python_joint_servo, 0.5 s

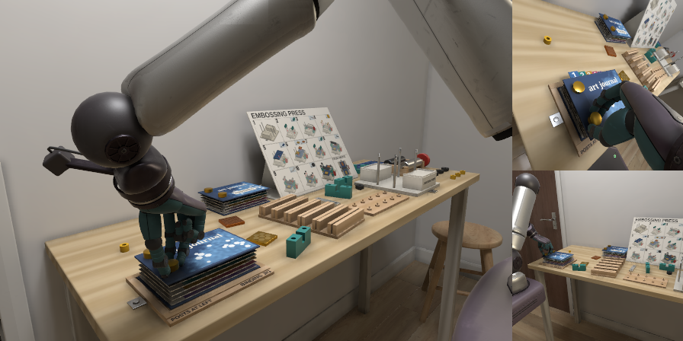R joints -14 40 37 93 -61 77 131, 500 221 66, 0 0 -100, 55 -84 0, 17, tips 14 31 124, 24 63 125, 6 64 125, -10 43 56, -22 42 51. Torso joints 585. Base. Camera 83 433 298, 71 -67 -21, -69 -72 -3
arm.servo_j([-0.240, 0.695, 0.643, 1.631, -1.065, 1.342, 2.278])
arm.gripper.move(0.017)
arm.move_thumb(0.014, 0.031, 0.124)
arm.move_index(0.024, 0.063, 0.125)
arm.move_middle(0.006, 0.064, 0.125)
arm.move_ring(-0.010, 0.043, 0.056)
arm.move_little(-0.022, 0.042, 0.051)
torso.move(0.585)
base.move(0.000, 0.000, 0.000)

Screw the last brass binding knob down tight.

arm.servo_j([-0.316, 0.821, 0.574, 1.376, -0.836, 1.624, 2.585])
arm.gripper.move(0.002)
arm.move_thumb(0.016, 0.041, 0.121)
arm.move_index(0.023, 0.058, 0.124)
arm.move_middle(0.006, 0.061, 0.124)
arm.move_little(-0.021, 0.041, 0.051)
